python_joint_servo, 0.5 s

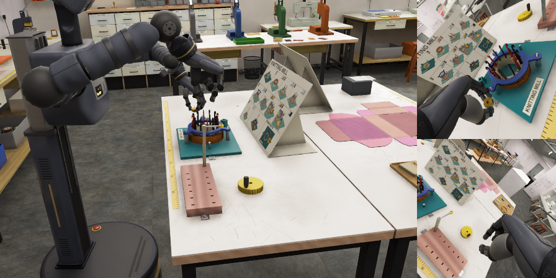R joints 129 68 -106 90 106 -74 -3, 546 -374 318, 0 0 -100, 91 42 0, 4, tips 15 33 125, 16 61 125, 6 43 74, -10 40 66, -21 39 59. L joints 76 62 -80 133 55 -69 53, 456 175 94, 0 0 -100, -93 35 0, 18, tips 15 -31 124, 23 -63 125, 6 -64 125, -10 -43 56, -22 -42 51. Torso joints 634. Base. Camera 597 -1322 629, -5 91 -41, 100 4 -3
right.servo_j([2.255, 1.186, -1.849, 1.568, 1.850, -1.286, -0.044])
right.gripper.move(0.004)
right.move_thumb(0.015, 0.033, 0.125)
right.move_index(0.016, 0.061, 0.125)
right.move_middle(0.006, 0.043, 0.074)
right.move_ring(-0.010, 0.040, 0.066)
right.move_little(-0.021, 0.039, 0.059)
left.servo_j([1.323, 1.090, -1.388, 2.314, 0.958, -1.208, 0.929])
left.gripper.move(0.018)
left.move_thumb(0.015, -0.031, 0.124)
left.move_index(0.023, -0.063, 0.125)
left.move_middle(0.006, -0.064, 0.125)
left.move_ring(-0.010, -0.043, 0.056)
left.move_little(-0.022, -0.042, 0.051)
torso.move(0.634)
base.move(0.000, 0.000, 0.000)

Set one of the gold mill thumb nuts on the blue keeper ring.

right.servo_j([2.255, 1.186, -1.848, 1.567, 1.851, -1.286, -0.045])
right.move_thumb(0.015, 0.032, 0.125)
right.move_index(0.015, 0.061, 0.126)
right.move_ring(-0.010, 0.041, 0.065)
right.move_little(-0.022, 0.040, 0.059)
left.servo_j([1.373, 0.781, -1.391, 2.240, 0.838, -1.776, 1.649])
left.gripper.move(0.003)
left.move_thumb(0.015, -0.040, 0.121)
left.move_index(0.023, -0.058, 0.124)
left.move_middle(0.006, -0.060, 0.123)
left.move_ring(-0.010, -0.044, 0.056)
left.move_little(-0.021, -0.041, 0.052)
